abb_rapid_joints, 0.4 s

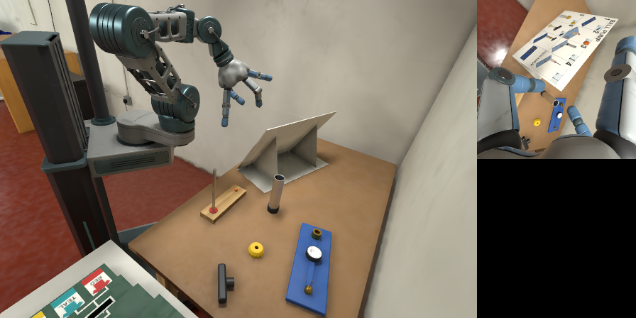R joints 46 -91 -48 147 51 50 68, 422 -139 1083, 55 -16 -82, 22 -92 32, 63, tips 0 -39 145, 124 0 138, 0 43 154, -124 0 138. Torso joints 591. Base. Camera 34 -854 1372, 38 75 -54, 91 -41 8
MoveAbsJ [46.3,-90.9,-48.1,147.3,50.5,50.1,68.1], vmax, fine, tool0;
g_MoveTo 63.3;
Set_thumb [0.0,-39.2,145.0];
Set_index [123.9,0.0,138.2];
Set_middle [0.0,43.1,154.5];
Set_ring [-123.9,0.0,138.2];
Set_torso [590.7];
Set_base [0.0,0.0,0.0];

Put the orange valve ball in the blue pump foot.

MoveAbsJ [61.6,-96.9,-39.2,146.4,36.6,42.7,69.3], vmax, fine, tool0;
g_MoveTo 61.0;
Set_thumb [0.0,-39.2,144.6];
Set_index [123.6,0.0,137.5];
Set_middle [0.0,41.6,151.4];
Set_ring [-123.6,0.0,137.5];
Set_torso [586.5];
